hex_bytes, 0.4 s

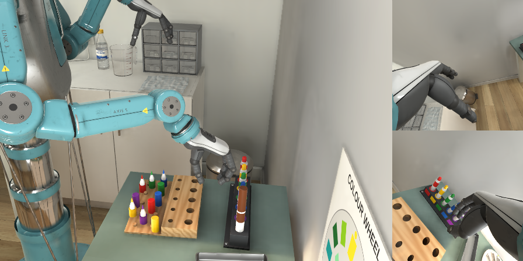R 44 502 744, 0 100 0, 99 0 11, 30, tips 15 25 124, 24 69 125, 7 69 125. L -134 290 1189, 0 100 0, -94 0 -33, 96, tips 15 12 123, 21 -106 124, 4 -106 125. Base. Camera 630, 1 45 89, 100 -2 0

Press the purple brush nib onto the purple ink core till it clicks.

80E36C9527FF817822B16800800800800800800800800800800800800800800800000800800800800800800800800800800800800
